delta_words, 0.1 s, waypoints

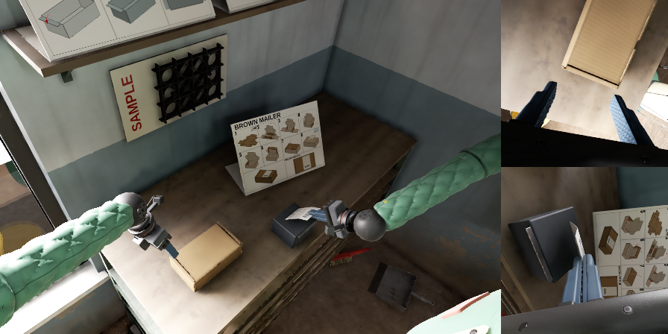R 274 861 679, -57 56 60, -39 -83 40, 0. L -192 863 528, 31 95 8, 80 -22 -56, 70. Base. Camera 1026, 5 69 72, 100 -7 0

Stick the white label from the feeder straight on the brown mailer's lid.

R right 0 close 1 L right 0 tipaway 1 B500500500
